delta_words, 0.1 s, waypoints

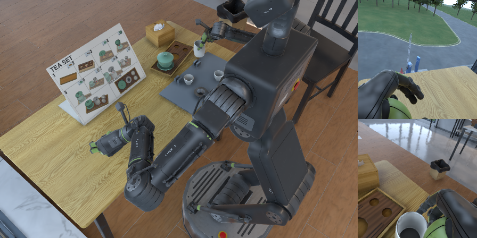R 127 1045 1334, -40 91 9, 23 0 97, 36, tips 15 12 125, 15 80 125, 7 45 63, -10 42 56, -22 41 51. L -296 1003 682, -53 70 48, 67 0 74, 31, tips 15 -24 124, 24 -70 125, 6 -70 125, -10 -40 66, -21 -39 60. Base. Camera 1158, 1 78 62, 100 -1 0

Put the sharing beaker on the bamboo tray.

R left 73 away 8 ccw 9 close 15t501515499i502484498m500499500r500500500l500500500 L left 1 down 1 tipaway 0 open 1t500500500i500500500m501500500r500500500l500500500 B500499500
